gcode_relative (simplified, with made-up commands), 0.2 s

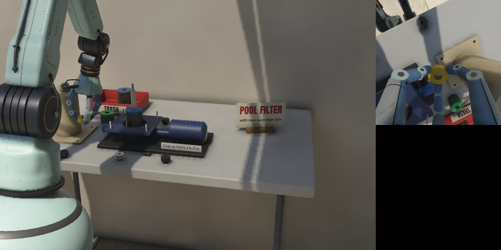R 361 174 851, -9 19 -98, 67 74 8, 33, tips 0 -25 146, 21 12 146, -22 12 146. Base. Camera -736 -735 1389, 83 41 -38, 44 -90 -1

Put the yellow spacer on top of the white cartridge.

G91 G1 X0.4 Y0.5 Z26.1 A-1.5 B0.9 C-7.8 S17.9
M100 (index) -0.7 -1.0 -0.7
